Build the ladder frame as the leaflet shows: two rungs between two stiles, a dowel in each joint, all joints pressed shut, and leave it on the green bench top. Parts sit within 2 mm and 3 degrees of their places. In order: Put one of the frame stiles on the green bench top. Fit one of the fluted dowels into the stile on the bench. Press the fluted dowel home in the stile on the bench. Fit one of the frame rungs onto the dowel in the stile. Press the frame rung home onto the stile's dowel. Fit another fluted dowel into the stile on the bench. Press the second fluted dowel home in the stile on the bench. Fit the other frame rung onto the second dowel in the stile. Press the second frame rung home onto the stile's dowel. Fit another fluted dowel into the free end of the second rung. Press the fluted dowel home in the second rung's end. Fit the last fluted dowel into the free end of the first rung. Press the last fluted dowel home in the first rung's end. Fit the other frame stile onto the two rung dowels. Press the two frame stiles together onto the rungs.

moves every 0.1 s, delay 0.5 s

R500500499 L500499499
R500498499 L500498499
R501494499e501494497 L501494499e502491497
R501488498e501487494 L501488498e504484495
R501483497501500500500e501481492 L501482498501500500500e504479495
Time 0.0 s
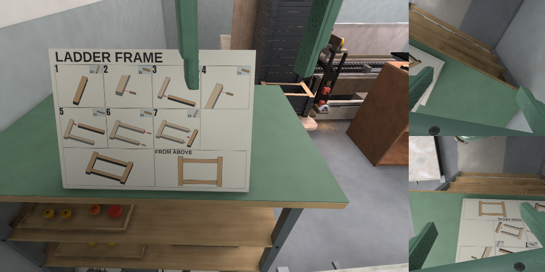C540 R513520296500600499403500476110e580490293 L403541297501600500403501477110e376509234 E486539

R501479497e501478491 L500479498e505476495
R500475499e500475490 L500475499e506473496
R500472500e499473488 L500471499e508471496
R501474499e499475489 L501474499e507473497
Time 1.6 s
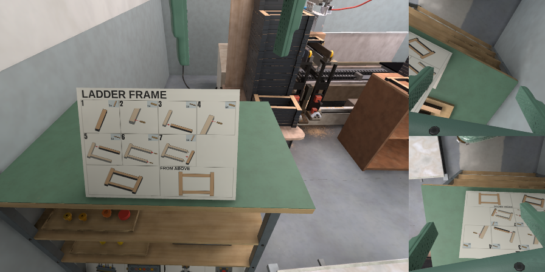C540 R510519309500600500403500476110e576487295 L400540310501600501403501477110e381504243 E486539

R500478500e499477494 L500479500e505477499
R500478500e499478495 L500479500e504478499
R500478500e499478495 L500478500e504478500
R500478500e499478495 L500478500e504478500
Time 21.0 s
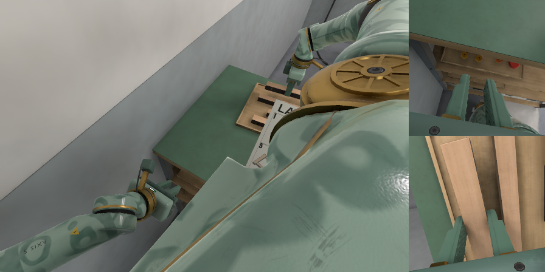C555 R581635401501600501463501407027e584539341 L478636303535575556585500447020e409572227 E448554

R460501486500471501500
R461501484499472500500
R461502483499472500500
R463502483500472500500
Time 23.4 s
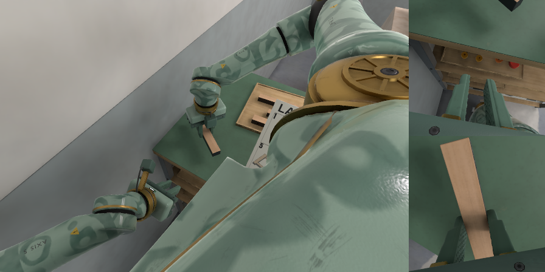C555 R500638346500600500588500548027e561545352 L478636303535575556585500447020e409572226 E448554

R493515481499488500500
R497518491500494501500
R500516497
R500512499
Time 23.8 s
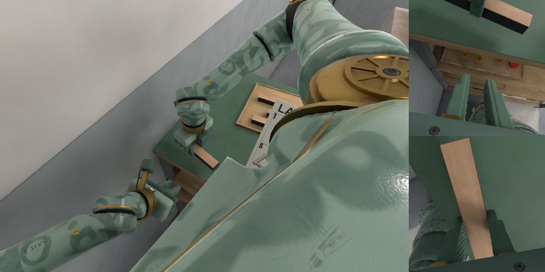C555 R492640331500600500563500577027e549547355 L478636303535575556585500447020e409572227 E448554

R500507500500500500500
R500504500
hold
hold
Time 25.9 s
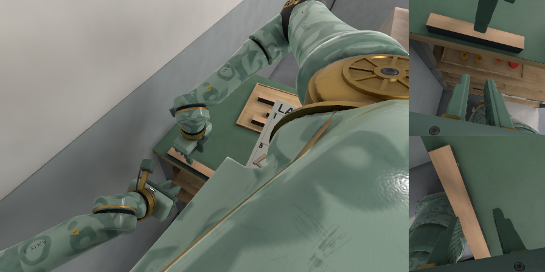C555 R496638331500600500567500574040e554546354 L478636303535575556585500447020e409572227 E448554

R534507533500527500500
R530510531500522500500
R525512529501516500500
R518513525501509499500
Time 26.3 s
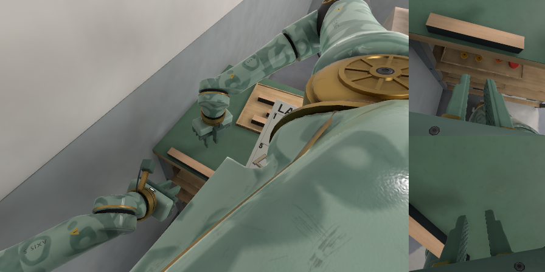C555 R510640345500600500592500540023e570544349 L478636303535575556585500447020e409572226 E448554

R512511521
R508507518500501500500
R507503517
R506500517
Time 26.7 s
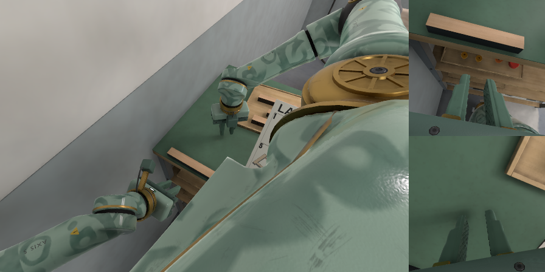C555 R523645358499600500600501508023e576542346 L478636303535575556585500447020e409572226 E448554

R506500517
R505500517
R505500517
R505500516
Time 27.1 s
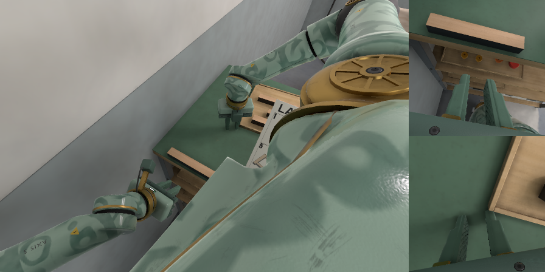C555 R527648366500600500600500505023e576543346 L478636303535575556585500447020e409572227 E448554

R505499515
R504499511
R502499507
R501500504
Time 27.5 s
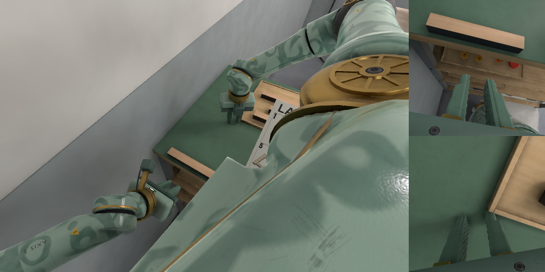C555 R529648372500600500600500505023e575543346 L478636303535575556585500447020e409572227 E448554

R501500502
hold
hold
R500496499
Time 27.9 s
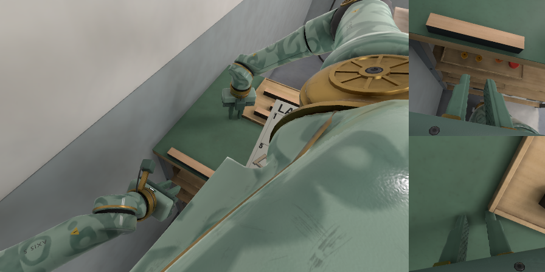C555 R530648378500600500600500505023e574544347 L478636303535575556585500447020e409572226 E448554

R500491498
R501481497501501500500
R503475497502504500500
R510476497504510500500
R519482497507517499500
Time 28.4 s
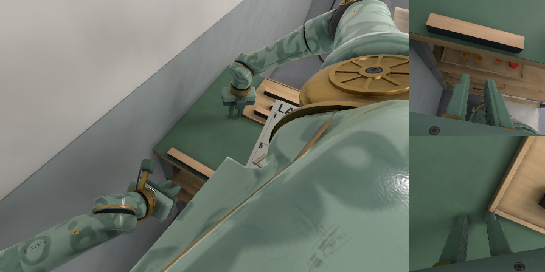C555 R530648378500600500600500505023e574544347 L478636303535575556585500447020e409572227 E448554

R526489498509522499500
R530495497510525498500e521495484 Le500500500
R533498497511527497500
R533498496511528496500 L500500501
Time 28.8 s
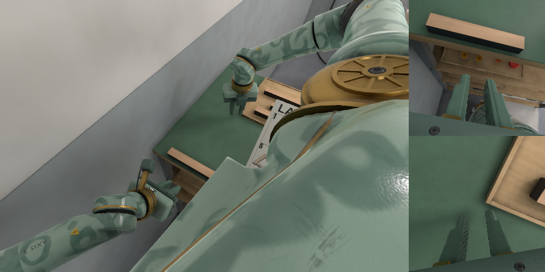C555 R531640378500600502600500501023e580540344 L478636303535575556585500447020e409572227 E448554

R534498495510527494500 L499501506
R534497496510527493500 L498502513
R534497496509527492500 L496504524
R535497495508527492500 L495506533500501500500
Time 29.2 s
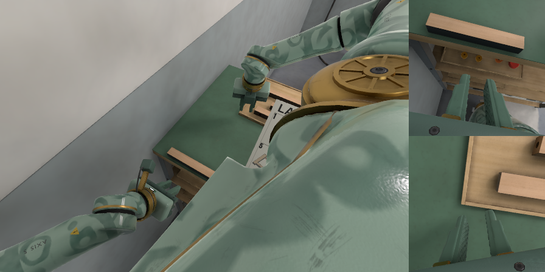C555 R543636377505599515595500469023e589537337 L478636303535575556585500447020e409572227 E448554

R535497494507527491500 L494507538
R535497493507528490500 L494507537
R535496493506528489500 L494505529
R534496492504527489500 L496502519e513494513
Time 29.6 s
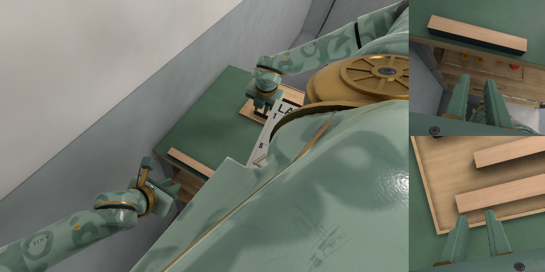C555 R555635375519595524579500438023e592536334 L478637306535575556585500447020e410571228 E448554

R534496491503527488500 L498501510e507499506
R534496490502527488500 L499500503e502501502
R534496490501527488500
R533496490500527488500
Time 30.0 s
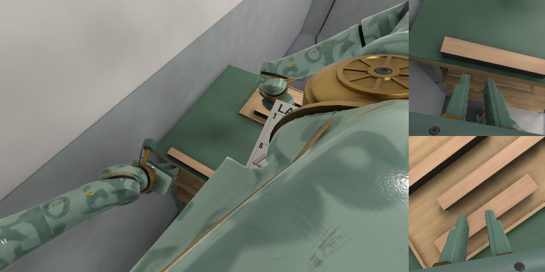C555 R571634372543588521544500410023e593536334 L475640322535575555584500446020e419565241 E448554

R532496490498527488500
R531495489497527488500
R531495489497527489500
R531495488496527489500
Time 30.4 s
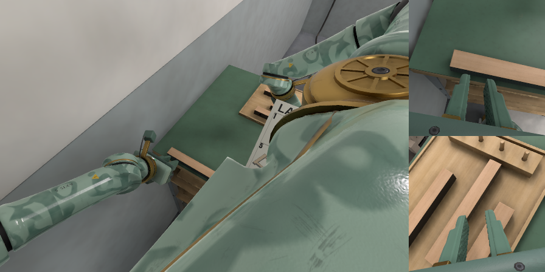C555 R586632369562578504506500400023e590537336 L474640326535575555584500446020e420564243 E448554

R530496488494527490500
R528497489494525491500
R524502490495520493500
R518508491496514495500
